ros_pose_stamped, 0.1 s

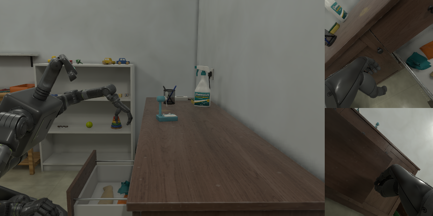R 272 -159 415, 79 0 -62, 62 0 79, 0, tips 15 42 124, 21 52 125, 4 50 125, -12 51 122, -28 53 109. L 504 416 702, -11 0 -99, -99 0 11, 52, tips 15 -14 124, 21 -81 125, 4 -81 125, -13 -81 122, -27 -83 109. Base. Camera 706 -1235 1108, 3 98 -18, 100 -3 1
right_pose: {position: {x: 0.2720, y: -0.1593, z: 0.4153}, orientation: {x: 0.637, y: 0.635, z: 0.309, w: 0.310}}
right_gripper: {position: 0.0000}
right_thumb: {thumb_x: 0.0150, thumb_y: 0.0418, thumb_z: 0.1238}
right_index: {index_x: 0.0214, index_y: 0.0518, index_z: 0.1254}
right_middle: {middle_x: 0.0037, middle_y: 0.0495, middle_z: 0.1251}
right_ring: {ring_x: -0.0121, ring_y: 0.0505, ring_z: 0.1217}
right_little: {little_x: -0.0278, little_y: 0.0530, little_z: 0.1091}
left_pose: {position: {x: 0.5044, y: 0.4157, z: 0.7021}, orientation: {x: 0.706, y: -0.706, z: -0.037, w: 0.040}}
left_gripper: {position: 0.0520}
left_thumb: {thumb_x: 0.0151, thumb_y: -0.0136, thumb_z: 0.1240}
left_index: {index_x: 0.0210, index_y: -0.0807, index_z: 0.1251}
left_middle: {middle_x: 0.0041, middle_y: -0.0805, middle_z: 0.1254}
left_ring: {ring_x: -0.0128, ring_y: -0.0813, ring_z: 0.1218}
left_little: {little_x: -0.0274, little_y: -0.0830, little_z: 0.1094}
base: {forward: 0.0000, left: 0.0000, turn_left: 0.000}

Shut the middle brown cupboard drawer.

right_pose: {position: {x: 0.2749, y: -0.1145, z: 0.4230}, orientation: {x: 0.636, y: 0.635, z: 0.310, w: 0.309}}
right_thumb: {thumb_x: 0.0152, thumb_y: 0.0461, thumb_z: 0.1232}
right_index: {index_x: 0.0210, index_y: 0.0488, index_z: 0.1243}
right_middle: {middle_x: 0.0038, middle_y: 0.0489, middle_z: 0.1249}
right_ring: {ring_x: -0.0121, ring_y: 0.0513, ring_z: 0.1217}
right_little: {little_x: -0.0277, little_y: 0.0538, little_z: 0.1091}
left_pose: {position: {x: 0.5043, y: 0.4158, z: 0.7020}, orientation: {x: 0.706, y: -0.706, z: -0.037, w: 0.039}}
left_thumb: {thumb_x: 0.0151, thumb_y: -0.0137, thumb_z: 0.1240}
left_index: {index_x: 0.0212, index_y: -0.0809, index_z: 0.1250}
left_middle: {middle_x: 0.0041, middle_y: -0.0803, middle_z: 0.1253}
left_ring: {ring_x: -0.0127, ring_y: -0.0813, ring_z: 0.1218}
left_little: {little_x: -0.0279, little_y: -0.0829, little_z: 0.1096}
base: {forward: 0.0000, left: 0.0002, turn_left: 0.000}
